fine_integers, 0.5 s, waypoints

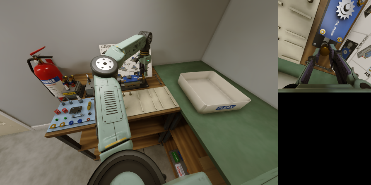R 828 -233 108, 0 0 -100, 94 34 0, 27. Camera 234 -23 511, 68 -20 -70, -28 -96 0
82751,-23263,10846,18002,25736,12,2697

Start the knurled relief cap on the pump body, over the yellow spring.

82750,-23262,8846,18154,25643,-5,1871
